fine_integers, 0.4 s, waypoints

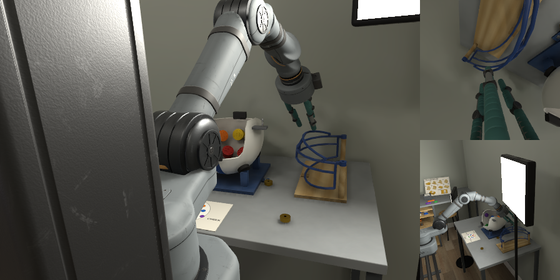R 836 -109 182, 61 -17 -78, -70 34 -62, 42. Base. Camera -196 -208 437, 88 38 -29, 38 -92 -7
83586,-10938,18196,-14315,21773,-6945,4209,0,0,0

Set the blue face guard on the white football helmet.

89865,-12946,10887,-15240,21294,-7713,4211,2,27,-1
